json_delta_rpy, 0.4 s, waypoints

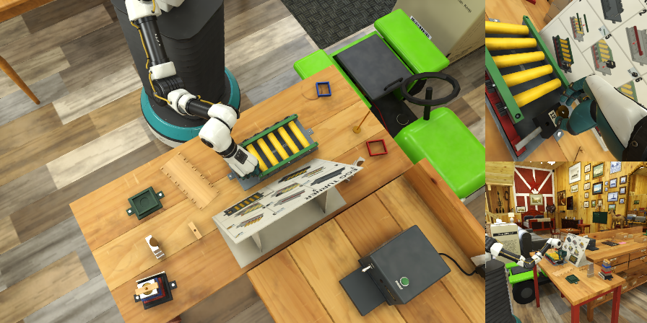R 610 -435 56, -1 1 -100, 100 8 -1, 30, tips 16 22 125, 24 67 125, 7 67 125, -10 41 66, -21 39 60. Base. Camera 817 -847 1315, -17 32 -93, 84 54 3

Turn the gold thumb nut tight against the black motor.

{"arm": {"position": {"x": -0.3, "y": 0.2, "z": 0.2}, "rotation": {"roll": -0.1, "pitch": -0.1, "yaw": -0.3}, "grip": 0.03, "thumb": {"thumb_x": 3.1, "thumb_y": 38.2, "thumb_z": -14.4}, "index": {"index_x": -2.2, "index_y": -16.8, "index_z": -5.5}, "middle": {"middle_x": -1.0, "middle_y": -15.7, "middle_z": -6.9}, "ring": {"ring_x": 0.0, "ring_y": 0.0, "ring_z": -5.0}, "little": {"little_x": 1.0, "little_y": 0.4, "little_z": -4.0}}, "base": {"forward": 0.1, "left": 0.0, "turn_left": 0.0}}
